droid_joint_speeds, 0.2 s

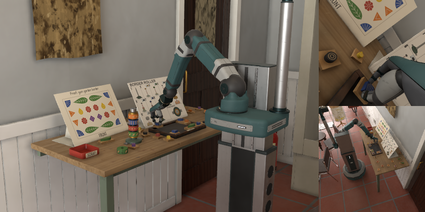R joints 105 48 104 -11 -19, -89 -578 59, -21 -1 -98, 1 -100 1, 10, tips 15 29 124, 15 63 126, 7 44 69. Torso joints 736. Base. Camera 1593 885 674, -74 -64 -23, -65 76 0

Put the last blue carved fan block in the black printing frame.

[0.00, 0.11, -0.05, -0.06, 0.00, 1.00, 0.000, 0.000, 0.000, 0.000, 0.000, 0.000, 0.000, 0.000, 0.000, 0.000, 0.000, 0.000, 0.00]
